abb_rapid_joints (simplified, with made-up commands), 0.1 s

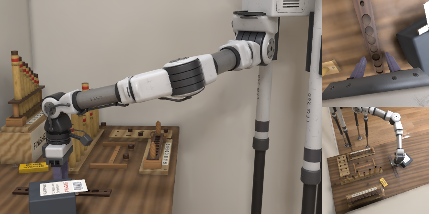R joints -41 85 104 76 91 75 163, 834 29 783, 0 0 -100, 33 94 0, 54. Torso joints 658. Base. Camera 898 1299 1308, -26 -93 -24, -96 27 -1
MoveAbsJ [-40.7,85.1,104.1,76.4,91.5,75.1,162.9], v10, fine, tool0;
g_MoveTo 54.1;
Set_torso [657.8];
Set_base [0.0,0.0,0.0];

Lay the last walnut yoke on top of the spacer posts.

MoveAbsJ [-40.3,83.9,104.9,75.5,92.3,74.0,163.1], v100, fine, tool0;
Set_base [0.0,0.2,0.0];
